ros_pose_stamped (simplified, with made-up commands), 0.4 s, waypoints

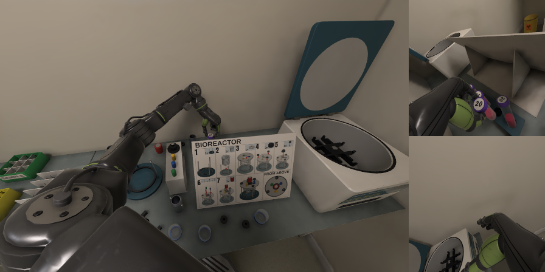R 353 -377 1313, 85 21 -49, 16 -98 -15, 96, tips 15 -12 123, 21 106 124, 4 106 125, -13 107 122, -28 104 102. L 540 258 964, -16 -4 -99, -19 98 -1, 16, tips 15 -25 124, 16 -68 126, 6 -44 69, -10 -40 61, -21 -39 55. Base. Head 30 44. Camera 94 40 1432, 63 36 -69, 50 -87 0
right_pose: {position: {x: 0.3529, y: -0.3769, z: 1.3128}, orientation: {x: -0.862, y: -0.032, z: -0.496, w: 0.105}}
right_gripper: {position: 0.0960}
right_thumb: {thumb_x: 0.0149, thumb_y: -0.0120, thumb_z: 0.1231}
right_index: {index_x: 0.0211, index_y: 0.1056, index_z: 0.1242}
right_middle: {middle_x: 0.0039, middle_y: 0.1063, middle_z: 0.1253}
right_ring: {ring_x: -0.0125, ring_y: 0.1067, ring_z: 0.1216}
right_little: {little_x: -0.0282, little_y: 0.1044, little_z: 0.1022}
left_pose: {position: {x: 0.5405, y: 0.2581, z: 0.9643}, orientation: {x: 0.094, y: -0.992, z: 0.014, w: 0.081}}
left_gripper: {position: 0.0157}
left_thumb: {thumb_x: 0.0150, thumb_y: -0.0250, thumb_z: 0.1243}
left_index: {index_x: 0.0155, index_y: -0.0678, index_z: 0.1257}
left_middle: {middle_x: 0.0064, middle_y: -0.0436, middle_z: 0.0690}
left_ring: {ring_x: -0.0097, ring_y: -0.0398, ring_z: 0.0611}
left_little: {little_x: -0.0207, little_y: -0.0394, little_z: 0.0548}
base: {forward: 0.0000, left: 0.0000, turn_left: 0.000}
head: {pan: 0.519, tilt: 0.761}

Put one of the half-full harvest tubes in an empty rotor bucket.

right_pose: {position: {x: 0.3528, y: -0.3766, z: 1.3129}, orientation: {x: -0.861, y: -0.032, z: -0.496, w: 0.104}}
left_pose: {position: {x: 0.5545, y: 0.2896, z: 0.9794}, orientation: {x: 0.338, y: -0.937, z: 0.033, w: 0.078}}
left_gripper: {position: 0.0007}
left_thumb: {thumb_x: 0.0159, thumb_y: -0.0374, thumb_z: 0.1214}
left_index: {index_x: 0.0169, index_y: -0.0548, index_z: 0.1226}
left_middle: {middle_x: 0.0064, middle_y: -0.0437, middle_z: 0.0641}
left_ring: {ring_x: -0.0096, ring_y: -0.0408, ring_z: 0.0574}
left_little: {little_x: -0.0211, little_y: -0.0404, little_z: 0.0523}
base: {forward: -0.0002, left: -0.0001, turn_left: 0.000}
